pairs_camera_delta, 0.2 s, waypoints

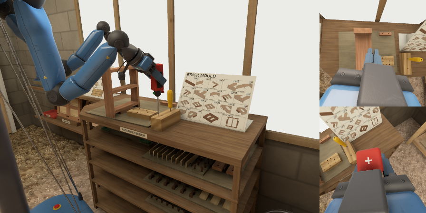R -3 -108 846, 64 54 55, 51 24 -82, 46. L -215 -314 1318, 48 59 65, 70 19 -69, 6. Base. Camera 455, -3 -95 -30

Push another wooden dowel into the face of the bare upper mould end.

R: position x=+0 y=-1 z=+0 rotation rx=+0.0 ry=+0.2 rz=+0.0 grip=-10 | L: position x=-12 y=+14 z=+13 rotation rx=+1.0 ry=+3.4 rz=+0.5 grip=-6 | base forward=+0 left=+0 turn_left=+0.0
